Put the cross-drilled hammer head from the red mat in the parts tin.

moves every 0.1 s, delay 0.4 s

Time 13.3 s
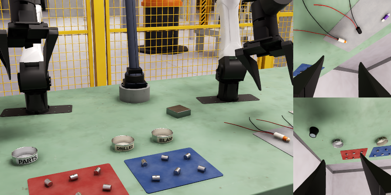C518 R433547435518586452590505542075 L580555443506586449580465451075

hold
R508500490498497499500
R519499474496492497500
R533498454493487496500
R545497436490482493488
R553497424487479492500
R557500417487477491487
R557503418487476491500
R555506422488476491487
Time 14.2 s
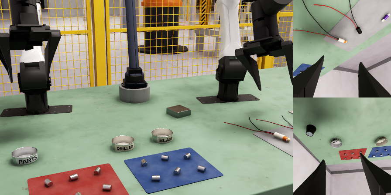C518 R439550427523586455587503550063 L580555443506586449580465451075

R554509425489477491500
R553511428490477492495
R550513433491479493500
R546515440492481494500
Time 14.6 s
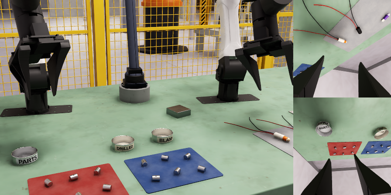C518 R450553410534583456579501562037 L580555443506586449580465451075

R538516452494484495500
R528515465496488496500
R521510476
hold
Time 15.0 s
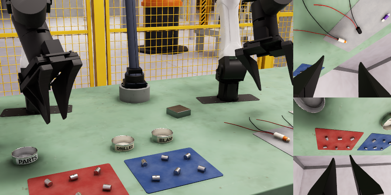C518 R463560390545580460567500575032 L580555443506586449580465451075

hold
R510496491497496498500
hold
hold
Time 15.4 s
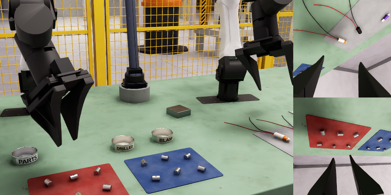C518 R466565385548579462562499578032 L580555443506586449580465451075

R508499492496502497500
R508502489494509496500
R508509487491516494500
R507518490491522493500
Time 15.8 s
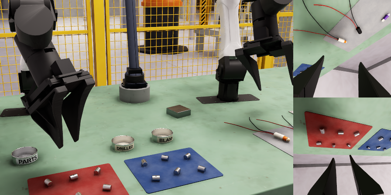C518 R467564384549578462562500579032 L580555443506586449580465451075

R504528495493524493500
R502531497494523494500
R503526495494520495500
R503521496495515496500
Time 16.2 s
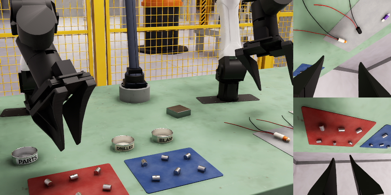C518 R468568383548576456568500574032 L580555443506586449580465451075

R503517498496510497500
R503515500498506498500
R502513502500503499500
hold
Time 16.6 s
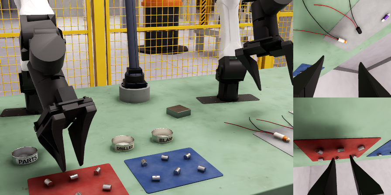C518 R468578385541574447580499560032 L580555443506586449580465451075

hold
R501509503
R501509503
R501509503502501501495
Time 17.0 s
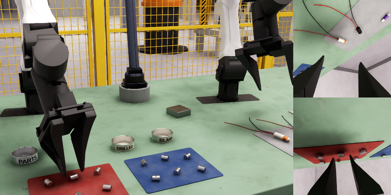C518 R468580384541573445581499558032 L580555443506586449580465451075

R501511503501501501500
R502513503501501501497
R502515503
R502517504
R501516504502501501500
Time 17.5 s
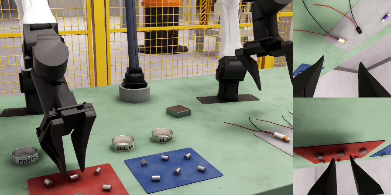C518 R468580384541572444581499558027 L580555443506586449580465451075

hold
hold
R501509503501501500476
hold
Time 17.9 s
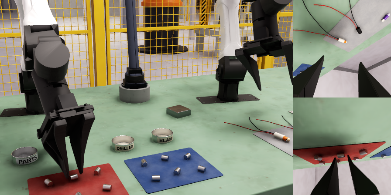C518 R468581384541572444581499558024 L580555443506586449580465451075

hold
hold
hold
hold
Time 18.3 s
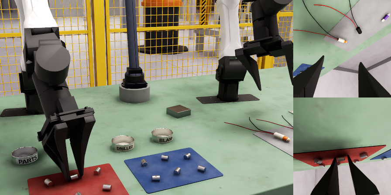C518 R468582384541573445581499558013 L580555443506586449580465451075

R495486501500503500500
R488467502500505500500
R473458516502509501500
R457454533504512502500
R444458540503513501500
R433476546503513501500
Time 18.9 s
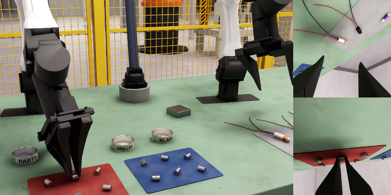C518 R468582385540573444581499558013 L580555443506586449580465451075

R433501547504513501500
R441518541504511502500
R457523531504508501500
R471520521502504501500
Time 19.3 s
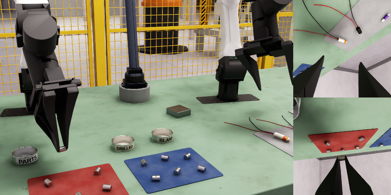C518 R454565392535570437587500548013 L580555443506586449580465451075

R483513512
hold
hold
hold
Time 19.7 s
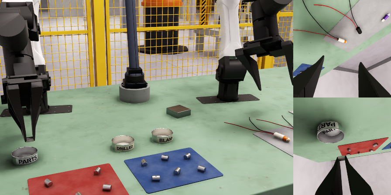C518 R441571401527574438592499539013 L580555443506586449580465451075

R499506496497498499500
R498516496
R497524498499498499500
R497528502501499499500
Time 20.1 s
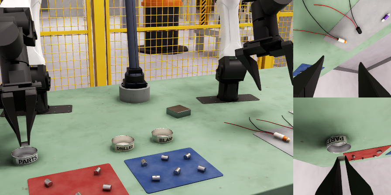C518 R439574402526575439592499538013 L580555443506586449580465451075

R498525503
R499518502500499499500
R500512500499499499500
R500510500
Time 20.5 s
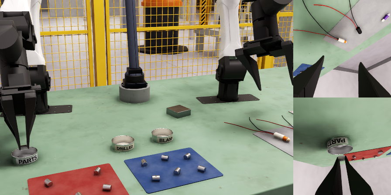C518 R438579403526575439592499538013 L580555443506586449580465451075

R500508501500499500500
hold
hold
R499507503
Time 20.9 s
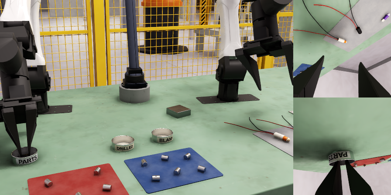C518 R438582403526575439592499538013 L580555443506586449580465451075

R499507503502499500510
R499507503502499500507
hold
hold
R499504503501499500500
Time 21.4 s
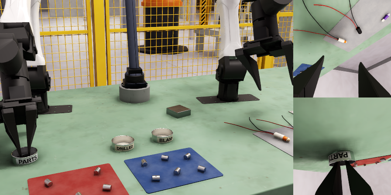C518 R438582403527574439592499539017 L580555443506586449580465451075

R501487501500499500500
R502467499498499499504
R499447503
R496430507497499499526
R494428513
R491443525501499500515
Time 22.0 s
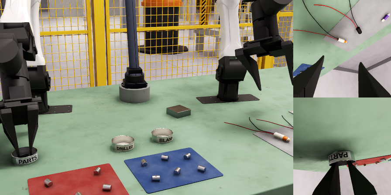C518 R438582403527574439592499539020 L580555443506586449580465451075

R489465534
R490482537
R492492530
hold
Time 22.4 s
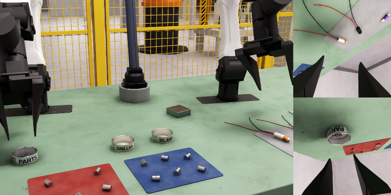C518 R438563401527569433592501538058 L580555443506586449580465451075

hold
hold
hold
hold
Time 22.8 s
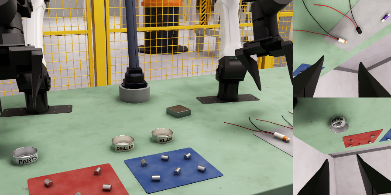C518 R435557410526573436593500538060 L580555443506586449580465451075

hold
hold
hold
hold
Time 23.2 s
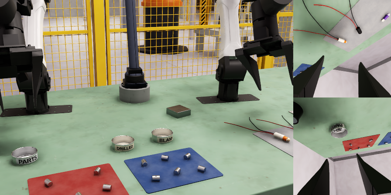C518 R435558411526574439592499538060 L580555443506586449580465451075

hold
hold
hold
hold
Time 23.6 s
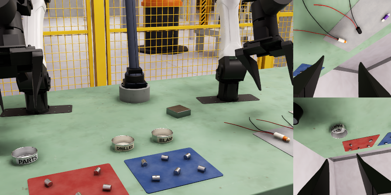C518 R435558411526574439592499538060 L580555443506586449580465451075

hold
hold
hold
hold
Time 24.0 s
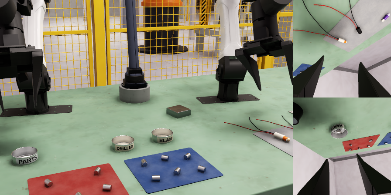C518 R435558411526574439592499538060 L580555443506586449580465451075

done
